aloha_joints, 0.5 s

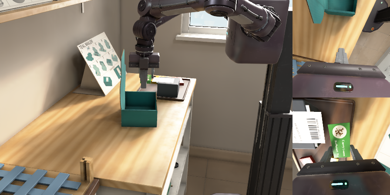R joints 98 57 -122 85 -64 6 31, 498 -379 940, 0 0 -100, 100 -5 0, 57. L joints 121 45 -123 99 -76 20 51, 502 252 1103, 0 0 -100, -100 0 0, 0. Torso joints 833. Base. Camera 482 1500 1534, 1 -93 -36, -100 -1 2
[2.118, 0.780, -2.154, 1.734, -1.327, 0.343, 0.886, 0.00, 1.703, 0.992, -2.135, 1.490, -1.122, 0.109, 0.550, 0.52, 0.833, 0.000, 0.000, 0.000]

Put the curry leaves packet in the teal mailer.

[2.114, 0.779, -2.155, 1.731, -1.324, 0.341, 0.886, 0.00, 1.786, 0.972, -2.067, 1.587, -1.246, 0.116, 0.874, 0.50, 0.835, 0.000, 0.000, 0.000]
